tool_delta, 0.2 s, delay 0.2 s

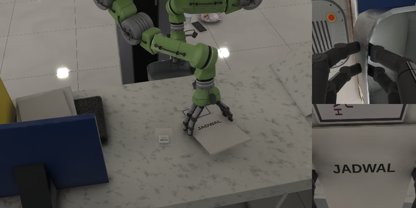R 186 869 706, 14 94 -32, 92 0 39, 126, tips 18 -81 142, 18 80 142, -18 80 142, -18 -80 142. L 101 935 1124, 5 94 -35, 11 -35 -93, 0, tips 18 3 145, 18 -11 144, -18 -9 145, -18 4 145. Camera 1663, 0 73 68, 100 0 0

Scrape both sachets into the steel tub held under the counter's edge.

R569499476500501500500t500517506i500474508m500474507r500526508 L500500499499500500500t501473482i499541470m499543465r499460466
